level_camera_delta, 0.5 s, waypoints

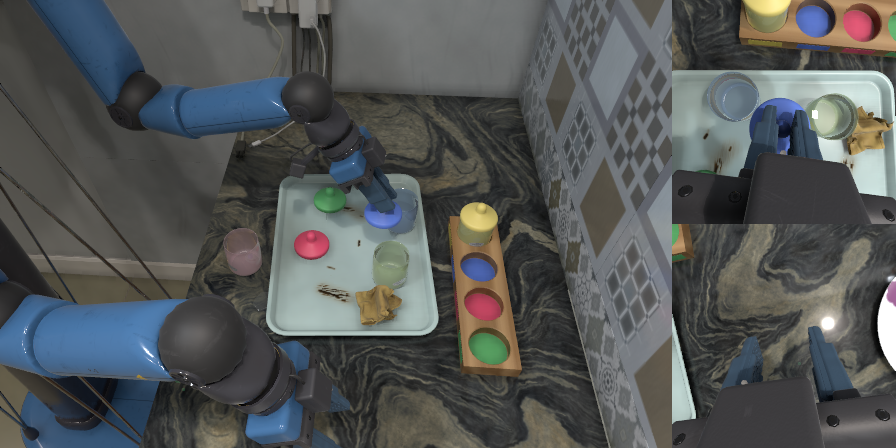R -8 603 218, 50 86 -3, -8 1 -100, 45. L 79 629 606, 55 83 -11, -19 0 -98, 16. Base. Camera 752, -1 75 66, 100 1 0

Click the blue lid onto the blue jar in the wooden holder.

R500500500 L540506552500500500484 B500500500
